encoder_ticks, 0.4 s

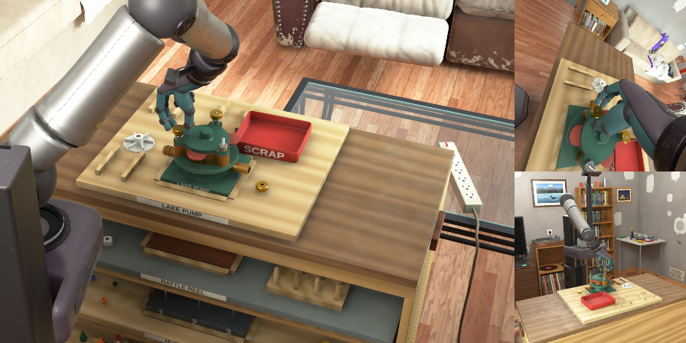R joints 66 42 43 97 6 47 -91, 495 -178 137, -7 -8 -99, 57 82 -10, 30, tips 15 25 125, 24 69 125, 7 69 125, -10 41 65, -21 39 60. Torso joints 787. Camera -941 -430 1107, 80 5 -60, 9 -100 3
2798,2527,2539,3155,2116,2587,1017,30,15,25,125,24,69,125,7,69,125,-10,41,65,-21,39,60,787

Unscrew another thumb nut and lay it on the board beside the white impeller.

2627,2344,2327,3356,2268,2193,1523,29,15,25,125,24,69,125,7,70,125,-10,40,66,-21,39,60,787
